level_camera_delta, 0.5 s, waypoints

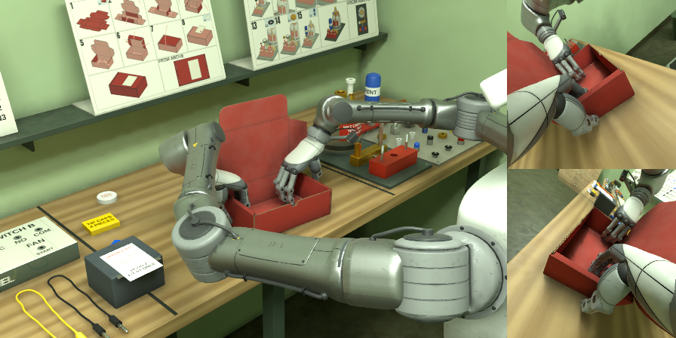R 109 753 1416, 2 100 1, -85 2 -52, 59, tips 12 13 134, 25 87 135, 7 89 135, -12 89 131. L -67 750 1299, 3 100 3, -82 4 -57, 6, tips 17 -42 132, 25 -63 134, 7 -64 134, -11 -64 130. Base. Camera 1573, -1 43 90, 100 2 0

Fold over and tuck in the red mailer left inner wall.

R502513500501500497506i501508501m500503501r500500500 L499493501508500486494t501471485i497519492m499511495r500504499 B500500500
